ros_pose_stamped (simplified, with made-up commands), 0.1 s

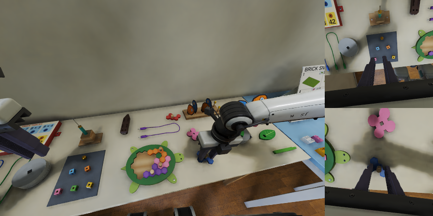R 322 -209 24, 0 0 -100, 3 -100 0, 36. L 310 330 198, 0 0 -100, 13 -99 0, 23. Base. Camera 152 -7 494, 71 -6 -70, -8 -100 0
right_pose: {position: {x: 0.3223, y: -0.2094, z: 0.0240}, orientation: {x: -1.000, y: -0.016, z: 0.000, w: 0.001}}
right_gripper: {position: 0.0358}
left_pose: {position: {x: 0.3096, y: 0.3305, z: 0.1982}, orientation: {x: -0.998, y: -0.063, z: -0.001, w: 0.001}}
left_gripper: {position: 0.0226}
base: {forward: 0.0000, left: 0.0000, turn_left: 0.000}

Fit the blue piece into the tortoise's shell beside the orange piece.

right_pose: {position: {x: 0.3224, y: -0.2095, z: 0.0240}, orientation: {x: -1.000, y: -0.016, z: 0.000, w: 0.001}}
right_gripper: {position: 0.0000}
left_pose: {position: {x: 0.3096, y: 0.3305, z: 0.1982}, orientation: {x: -0.998, y: -0.064, z: 0.000, w: 0.000}}
base: {forward: -0.0001, left: 0.0000, turn_left: 0.000}
